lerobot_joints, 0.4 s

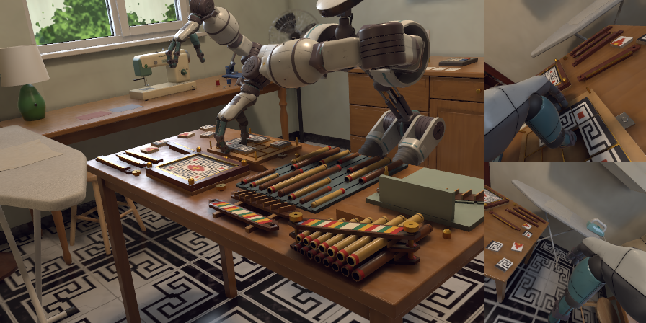R joints 34 84 42 114 86 -92 20, 583 -551 1063, 0 0 -100, 100 0 0, 119, tips 21 -14 152, 30 130 154, 6 130 155. L joints 141 35 -103 116 59 -80 92, 746 24 833, 0 0 -100, -99 -10 0, 62, tips 21 -17 153, 30 -99 155, 6 -99 155. Torso joints 236. Base. Camera 1543 1336 1265, -50 -81 -31, -82 56 -10
{"right_j1.pos": 33.8, "right_j2.pos": 84.4, "right_j3.pos": 41.9, "right_j4.pos": 113.9, "right_j5.pos": 86.2, "right_j6.pos": -91.9, "right_j7.pos": 20.1, "right_grip.pos": 100, "right_thumb_x.pos": 21.3, "right_thumb_y.pos": -13.6, "right_thumb_z.pos": 151.9, "right_index_x.pos": 30.0, "right_index_y.pos": 129.6, "right_index_z.pos": 153.6, "right_middle_x.pos": 5.7, "right_middle_y.pos": 130.3, "right_middle_z.pos": 154.5, "left_j1.pos": 140.8, "left_j2.pos": 34.8, "left_j3.pos": -103.1, "left_j4.pos": 116.0, "left_j5.pos": 59.1, "left_j6.pos": -79.5, "left_j7.pos": 92.4, "left_grip.pos": 52, "left_thumb_x.pos": 21.3, "left_thumb_y.pos": -16.7, "left_thumb_z.pos": 153.4, "left_index_x.pos": 29.9, "left_index_y.pos": -99.4, "left_index_z.pos": 154.8, "left_middle_x.pos": 6.0, "left_middle_y.pos": -99.3, "left_middle_z.pos": 154.7, "t1.pos": 236.3, "forward.pos": 0.0, "left.pos": 0.0, "turn_left.pos": 0.0}

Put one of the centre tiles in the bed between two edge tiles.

{"right_j1.pos": 34.0, "right_j2.pos": 84.6, "right_j3.pos": 42.1, "right_j4.pos": 113.8, "right_j5.pos": 86.5, "right_j6.pos": -92.1, "right_j7.pos": 20.1, "right_grip.pos": 100, "right_thumb_x.pos": 21.2, "right_thumb_y.pos": -13.5, "right_thumb_z.pos": 151.9, "right_index_x.pos": 30.0, "right_index_y.pos": 129.5, "right_index_z.pos": 153.6, "right_middle_x.pos": 5.7, "right_middle_y.pos": 130.2, "right_middle_z.pos": 154.5, "left_j1.pos": 145.4, "left_j2.pos": 35.7, "left_j3.pos": -100.6, "left_j4.pos": 115.7, "left_j5.pos": 64.8, "left_j6.pos": -81.3, "left_j7.pos": 89.1, "left_grip.pos": 49, "left_thumb_x.pos": 21.5, "left_thumb_y.pos": -18.9, "left_thumb_z.pos": 153.4, "left_index_x.pos": 30.0, "left_index_y.pos": -96.9, "left_index_z.pos": 154.8, "left_middle_x.pos": 6.2, "left_middle_y.pos": -96.6, "left_middle_z.pos": 154.8, "t1.pos": 233.3, "forward.pos": 0.1, "left.pos": 0.0, "turn_left.pos": 0.0}
